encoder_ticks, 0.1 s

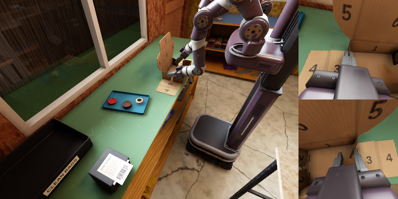R joints -33 54 20 106 26 -35 0, 462 6 66, 57 7 -82, 13 -99 0, 36. L joints 4 36 84 73 -5 -74 -1, 442 199 55, 88 -2 -48, -2 -100 0, 2. Torso joints 813. Base. Camera 88 1014 648, 40 -61 -68, -86 -52 -4
1673,2664,2273,3252,2338,1650,2049,36,2096,2462,3002,2877,1990,1203,2032,2,813,0,0,2048

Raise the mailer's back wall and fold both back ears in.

1701,2605,2278,3302,2316,1654,2044,36,2094,2467,3000,2873,1993,1206,2029,3,812,0,0,2048
